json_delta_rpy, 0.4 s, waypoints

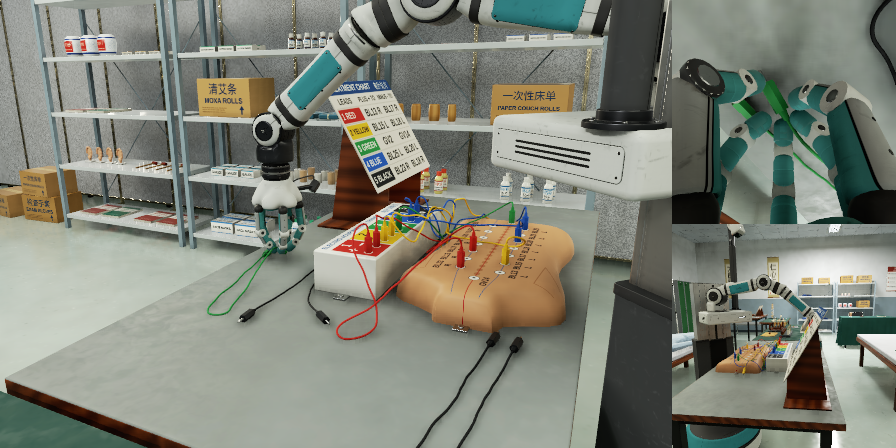R 543 479 32, 2 -1 -100, -82 57 -2, 27, tips 0 -38 147, 19 -6 147, 8 10 147, -8 10 147, -19 -6 147. Base. Camera -567 714 395, 91 -30 -27, -32 -95 -1

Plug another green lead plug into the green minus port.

{"arm": {"position": {"x": 0.4, "y": -0.3, "z": 0.6}, "grip": 0.11, "thumb": {"thumb_x": 0.0, "thumb_y": 8.0, "thumb_z": 0.0}, "index": {"index_x": -8.0, "index_y": 3.0, "index_z": 0.0}, "middle": {"middle_x": -2.3, "middle_y": -2.2, "middle_z": -0.5}, "ring": {"ring_x": 2.3, "ring_y": -2.1, "ring_z": -0.6}, "little": {"little_x": 7.4, "little_y": 2.1, "little_z": 0.1}}}
